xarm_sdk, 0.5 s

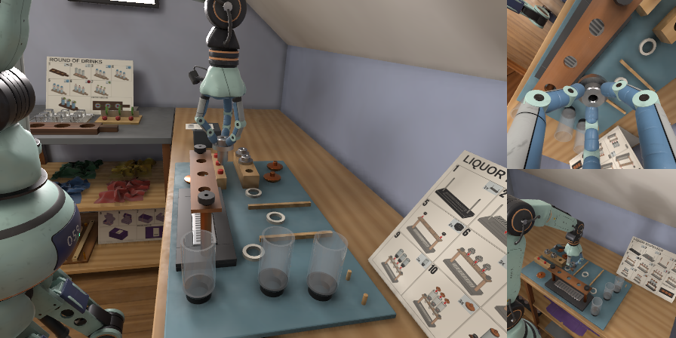R 406 2 236, 1 1 -100, 99 17 1, 24, tips 0 -18 146, 18 11 147, -18 11 146. Base. Camera 328 -634 449, 21 89 -41, 98 -20 7
arm.set_servo_cartesian([405.6, 2.1, 235.8, 179.5, -0.4, 99.6])
arm.set_gripper_position(146)
arm.move_thumb(0.0, -18.3, 146.5)
arm.move_index(18.3, 11.0, 146.8)
arm.move_middle(-18.0, 10.7, 146.5)
base.move(0.0, 0.0, 0.0)

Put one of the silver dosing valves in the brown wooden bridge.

arm.set_servo_cartesian([361.0, -79.9, 231.5, 180.0, 0.0, 99.6])
arm.set_gripper_position(58)
arm.move_thumb(0.0, -4.8, 139.6)
arm.move_index(0.8, 0.0, 136.7)
arm.move_middle(-1.2, 1.0, 137.4)
base.move(-0.1, 0.0, 0.0)
